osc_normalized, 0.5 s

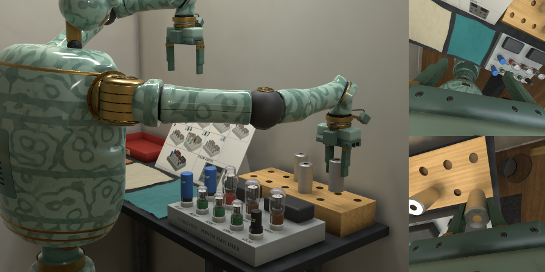R 612 -414 171, 2 -1 -100, 0 -100 1, 39. L 443 34 414, 0 0 -100, 14 -99 0, 110. Base. Camera -570 -1339 624, 60 76 -24, 78 -62 0

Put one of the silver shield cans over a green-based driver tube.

[-0.425, 0.193, 0.373, 0.000, 0.000, 0.000, 0.44, 0.000, 0.000, 0.000, 0.000, 0.000, 0.000, -1.00, 0.000, 0.000, 0.000]
